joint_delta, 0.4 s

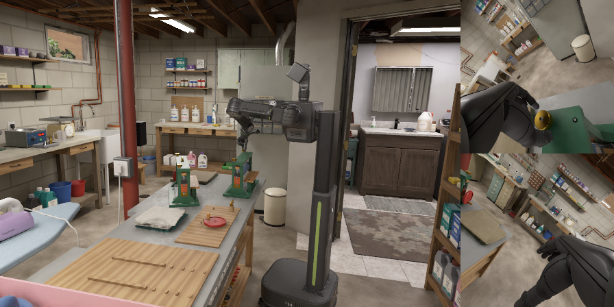R joints 82 82 -77 90 104 -50 -15, 544 -438 386, 14 13 -98, 93 32 17, 80, tips 13 -7 104, 17 86 105, 3 85 105, -11 86 102, -23 85 87. L joints 99 12 -118 102 56 -40 66, 479 -88 246, 0 0 -100, -70 71 0, 26, tips 12 -13 105, 13 -67 105, 6 -36 62, -8 -34 55, -18 -33 50. Torso joints 859. Base. Camera -488 1894 667, 47 -86 -20, -88 -48 2

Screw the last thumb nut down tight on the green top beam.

R500500500499501500499501t500499500m500501500r500500500 L492498498496489501506499t500500500i500502500m500500500r500500500l500500500 B500500500
